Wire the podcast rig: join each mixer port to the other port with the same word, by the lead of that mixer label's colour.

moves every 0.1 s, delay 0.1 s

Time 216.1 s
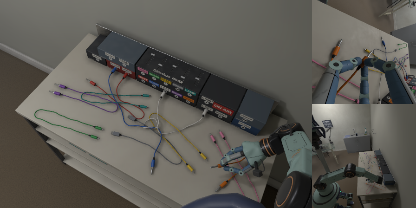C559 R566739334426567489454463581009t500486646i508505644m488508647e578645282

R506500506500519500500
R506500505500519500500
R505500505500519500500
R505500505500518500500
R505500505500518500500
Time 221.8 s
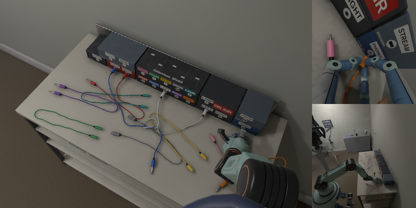C559 R590758370541552575588457481013t500484646i510505644m486510647e558646290

hold
R501502500t500503501i503502502m505496500
hold
Rt500499501i503502502m502497500
Rt500502498i496498498m504496497
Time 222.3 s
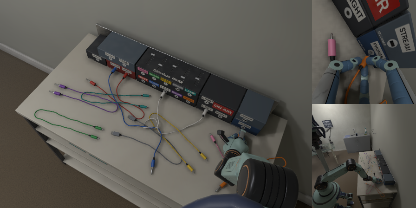C559 R590758370541551576588457481013t500486647i512507646m488509648e559647290

Rt500506496i491495495m507494494
Rt500508496i489494494m509495494
Rt500506497i491495495m507496495
Rt500506497i490494495m508495496
Rt500507497i489493494m509494495
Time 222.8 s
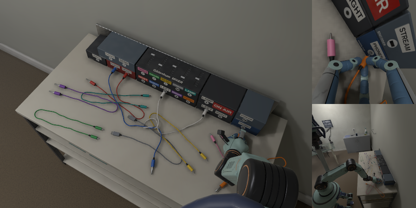C559 R590758370541551576588457481012t500486646i512506645m489508646e559647290

Rm510494495
hold
Rt500511494i484491490m513493492
R500500500t500521488i473485480m525486482
R499499501t500530479i464480466m534480468
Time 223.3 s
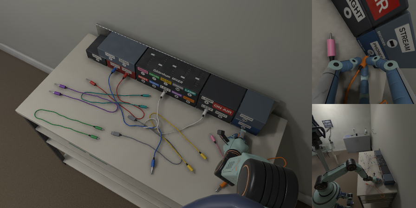C559 R590758370541550576588457481011t500486646i512506645m490508646e559647290

R499499501m534479468
R499499501t501528480
R500500503t501527481m531478470
R502502505t501527481
R504502508t501528480i467480468
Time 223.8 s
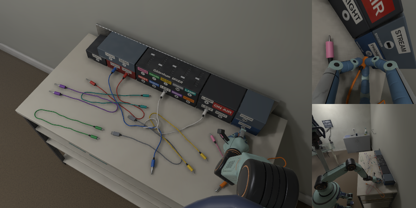C559 R590757370542550576588457480007t500488645i510505644m492509645e558646290

R506502511t501528480i467481469
R507502513
R507502513
R508502514i468482471m533478467
R508502515
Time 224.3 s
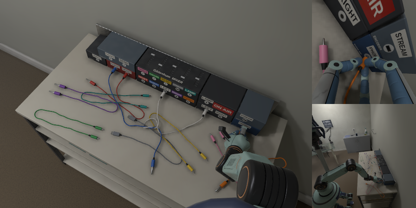C559 R591757374541551576588457481007t500487645i509505643m491508645e559647290

R506502511
hold
R504502508
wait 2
R502501504
R500500500
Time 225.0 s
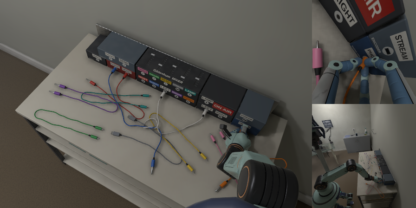C559 R592757375541551576588457481007t500487645i509504643m491508645e560648290

R499500499
Rt500522486i474486480m527482477
Rt500508496i490495494m510493494
Rt500499500i501500500m499500500
Rt500497500i503502500m497501500
Rt500497500m497501500
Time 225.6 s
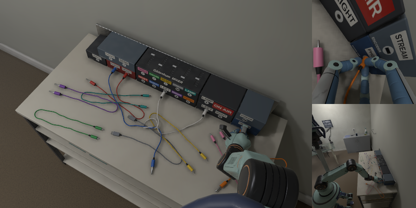C559 R592757375541551576588457481009t500485646i510505644m490509646e559648290

hold
hold
R500500499
hold
R500500500i501501501m498501500
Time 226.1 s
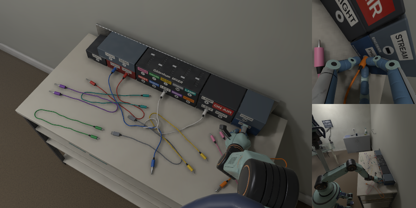C559 R592757375541551576588457481015t500483646i512506644m487510646e559648290

Rt500498501i503502502m496501501
Ri504503503
Rt500498501i504503502m497500501
Rm498500500
R499496498t500499500
R497492495
R494487491500499500500
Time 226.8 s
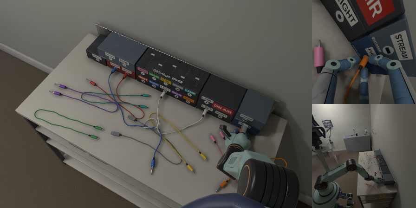C559 R592756374541551576588457481023t500480647i517510646m483510646e559647290

R492484489500497500500t500501500m500499500
R490486488499492500500t500504499i495497498m505497498
R489490487499488501500t500501500i499500500m500499500
R487495487499485501500m500500501
R486497488499483500500
